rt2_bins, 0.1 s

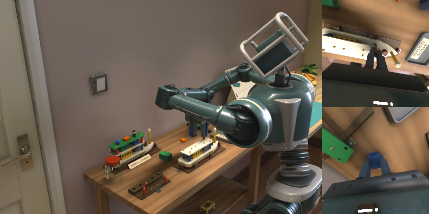R 534 -117 21, 0 0 -100, -92 40 0, 26. L 371 9 105, 2 0 -100, 0 -100 0, 9. Base. Camera -479 1213 817, 64 -68 -36, -73 -68 -2

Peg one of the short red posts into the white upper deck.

0 128 128 128 128 128 128 254 130 129 128 128 128 128 255 128 128 128
